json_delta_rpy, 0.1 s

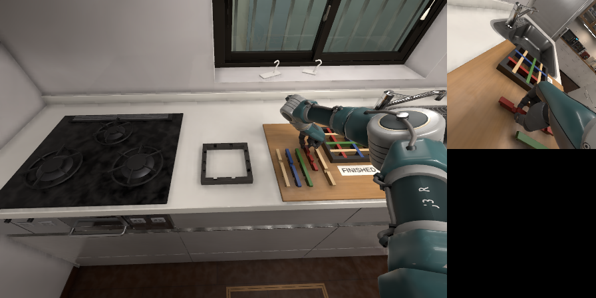R 659 -361 33, 0 0 -100, -1 -100 0, 1, tips 15 36 124, 16 59 125, 7 44 64, -10 42 58, -22 41 52. Base. Head -2 47. Camera 134 -7 597, 68 -2 -74, -3 -100 0

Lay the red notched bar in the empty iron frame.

{"arm": {"position": {"x": -0.5, "y": 0.3, "z": 0.8}, "grip": 0.00, "thumb": {"thumb_x": -0.9, "thumb_y": -3.9, "thumb_z": 0.9}, "index": {"index_x": -0.9, "index_y": 3.4, "index_z": 0.9}}}
